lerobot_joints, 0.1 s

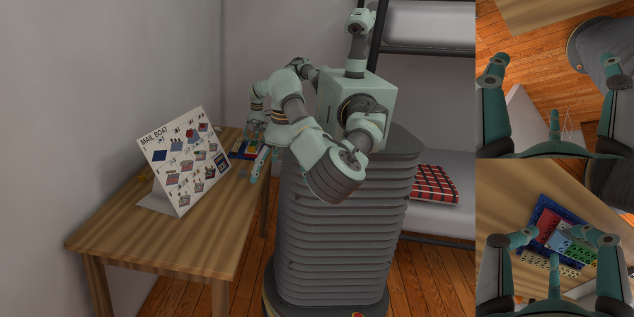R joints 57 89 -75 128 105 -90 -10, 298 -429 54, 0 1 -100, 23 97 1, 58, tips 0 -37 146, 33 18 146, -33 18 146. L joints 86 63 -56 140 -124 144 -67, 300 286 258, 0 0 -100, 0 -100 0, 142, tips 0 82 147, 71 -41 147, -71 -41 147. Torso joints 254. Base. Camera 447 1121 714, -4 -89 -44, -100 3 2
{"right_j1.pos": 56.7, "right_j2.pos": 89.0, "right_j3.pos": -75.4, "right_j4.pos": 127.9, "right_j5.pos": 104.8, "right_j6.pos": -90.1, "right_j7.pos": -9.6, "right_grip.pos": 41, "right_thumb_x.pos": 0.0, "right_thumb_y.pos": -36.9, "right_thumb_z.pos": 146.5, "right_index_x.pos": 32.8, "right_index_y.pos": 18.0, "right_index_z.pos": 146.3, "right_middle_x.pos": -32.5, "right_middle_y.pos": 17.8, "right_middle_z.pos": 146.3, "left_j1.pos": 86.4, "left_j2.pos": 63.5, "left_j3.pos": -55.5, "left_j4.pos": 139.8, "left_j5.pos": -123.6, "left_j6.pos": 144.3, "left_j7.pos": -67.1, "left_grip.pos": 100, "left_thumb_x.pos": 0.0, "left_thumb_y.pos": 82.0, "left_thumb_z.pos": 146.6, "left_index_x.pos": 71.1, "left_index_y.pos": -41.1, "left_index_z.pos": 146.5, "left_middle_x.pos": -71.1, "left_middle_y.pos": -41.0, "left_middle_z.pos": 146.5, "t1.pos": 254.5, "forward.pos": 0.0, "left.pos": 0.0, "turn_left.pos": 0.0}

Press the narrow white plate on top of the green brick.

{"right_j1.pos": 56.8, "right_j2.pos": 89.2, "right_j3.pos": -75.3, "right_j4.pos": 127.8, "right_j5.pos": 105.1, "right_j6.pos": -90.2, "right_j7.pos": -9.8, "right_grip.pos": 45, "right_thumb_x.pos": 0.0, "right_thumb_y.pos": -39.7, "right_thumb_z.pos": 146.0, "right_index_x.pos": 34.6, "right_index_y.pos": 19.6, "right_index_z.pos": 146.3, "right_middle_x.pos": -34.3, "right_middle_y.pos": 19.4, "right_middle_z.pos": 146.3, "left_j1.pos": 86.4, "left_j2.pos": 63.5, "left_j3.pos": -55.5, "left_j4.pos": 139.8, "left_j5.pos": -123.6, "left_j6.pos": 144.3, "left_j7.pos": -67.1, "left_grip.pos": 100, "left_thumb_x.pos": 0.0, "left_thumb_y.pos": 82.0, "left_thumb_z.pos": 146.6, "left_index_x.pos": 71.1, "left_index_y.pos": -41.1, "left_index_z.pos": 146.5, "left_middle_x.pos": -71.1, "left_middle_y.pos": -41.0, "left_middle_z.pos": 146.5, "t1.pos": 254.5, "forward.pos": 0.1, "left.pos": 0.0, "turn_left.pos": 0.0}
